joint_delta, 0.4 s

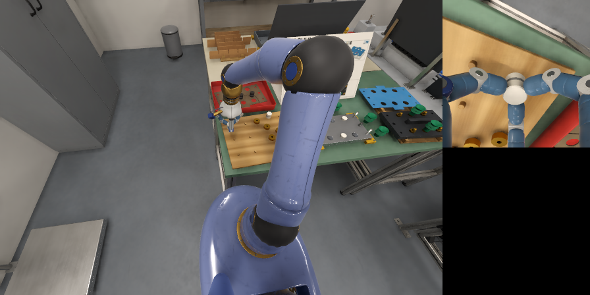R joints 19 24 29 109 -16 50 22, 490 30 49, 1 -1 -100, 100 -9 1, 19, tips 0 -19 132, 15 8 132, -14 8 132. Torso joints 444. Base. Head -9 57. Camera 9 141 635, 53 -8 -84, -15 -99 0

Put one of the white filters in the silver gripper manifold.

R512456512463534576472485t500505498i493496496m507496496 B500500500 E500499
